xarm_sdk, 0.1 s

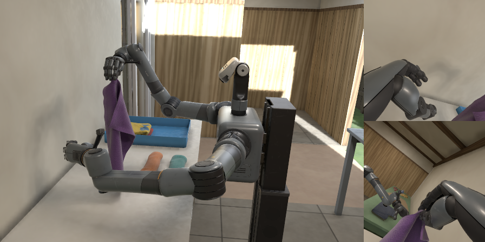R 586 -54 1361, 0 65 -76, 3 76 65, 0, tips 16 43 121, 24 54 124, 6 54 124, -13 49 121. L 617 226 1158, 9 -97 -23, -100 -9 1, 55, tips 17 -11 124, 27 -82 125, 6 -83 124, -16 -83 121. Base. Camera 157 1263 1605, 9 -95 -30, -99 -11 3
right.set_servo_cartesian([586.1, -54.3, 1361.5, 139.6, -1.2, 178.4])
right.set_gripper_position(0)
right.move_thumb(15.6, 43.2, 121.5)
right.move_index(24.2, 54.4, 124.2)
right.move_middle(5.6, 54.1, 124.2)
right.move_ring(-12.8, 49.2, 120.7)
left.set_servo_cartesian([616.6, 226.0, 1157.8, 178.4, -76.5, -83.2])
left.set_gripper_position(486)
left.move_thumb(16.7, -11.1, 123.6)
left.move_index(26.8, -82.4, 124.8)
left.move_middle(5.6, -82.7, 124.5)
left.move_ring(-15.8, -83.3, 120.7)
base.move(0.0, 0.0, 0.0)

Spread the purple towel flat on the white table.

right.set_servo_cartesian([580.9, -53.9, 1361.4, 138.2, -1.2, 186.6])
right.move_thumb(21.1, 70.0, 107.3)
right.move_index(22.3, 36.2, 115.5)
right.move_middle(5.6, 45.0, 119.9)
right.move_ring(-12.8, 49.1, 120.8)
left.set_servo_cartesian([617.5, 222.8, 1157.2, 178.2, -76.5, -85.6])
left.set_gripper_position(484)
left.move_thumb(16.6, -11.4, 123.5)
left.move_index(26.9, -82.3, 124.9)
left.move_ring(-16.0, -83.8, 120.7)
